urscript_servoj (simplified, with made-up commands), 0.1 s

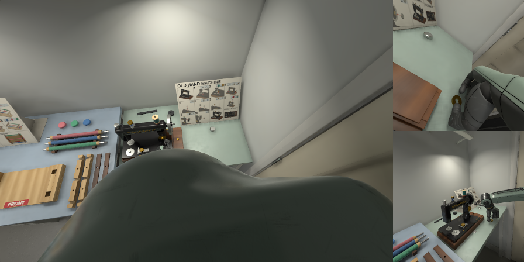R joints -8 -7 88 -33 -99 118, 372 -77 6, -1 0 -100, -34 -94 0, 18, tips 22 30 128, 23 82 130, 8 52 90, -14 48 80. Torso joints 821. Base. Camera 89 -23 982, 43 -17 -88, -36 -93 0
servoj([-0.1429, -0.1173, 1.5282, -0.5688, -1.7286, 2.0554])
rq_move(216)
set_thumb([0.022, 0.030, 0.128])
set_index([0.023, 0.082, 0.130])
set_middle([0.008, 0.052, 0.090])
set_ring([-0.014, 0.048, 0.080])
set_torso([0.821])
set_base([0.000, 0.000, 0.0000])

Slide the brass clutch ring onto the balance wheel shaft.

servoj([-0.1457, -0.1150, 1.5062, -0.5679, -1.7107, 2.0678])
rq_move(215)
set_thumb([0.022, 0.030, 0.129])
set_index([0.023, 0.083, 0.130])
set_base([0.000, 0.000, 0.0001])
